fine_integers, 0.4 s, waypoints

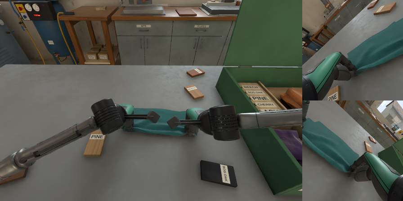R 462 -140 819, 3 0 -100, 100 0 3, 0, tips 15 38 126, 23 50 126, 4 51 126, -12 47 122, -28 49 110. L 481 79 819, 4 0 -100, -100 0 -4, 0, tips 15 -38 126, 22 -51 126, 4 -52 126, -13 -47 121, -28 -49 109. Base. Head 0 32. Camera 173 0 1242, 73 0 -68, 0 -100 0
46237,-13952,81889,22069,22031,316,0,1543,3754,12589,2265,4966,12551,420,5148,12589,-1236,4735,12172,-2802,4927,10965,48070,7943,81928,-22011,22075,-432,0,1486,-3849,12588,2167,-5125,12593,414,-5166,12608,-1258,-4684,12142,-2765,-4884,10925,0,0,0,-9,5594

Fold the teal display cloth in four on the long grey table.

45722,-13958,82316,22073,22030,313,0,1659,5810,11897,2028,3887,12176,456,4622,12336,-1234,4781,12168,-2796,4922,10965,47498,7939,82411,-22012,22076,-426,36,1667,-5909,11884,2029,-4074,12209,408,-4661,12302,-1254,-4654,12116,-2748,-4936,10921,-11,1,0,-23,5595
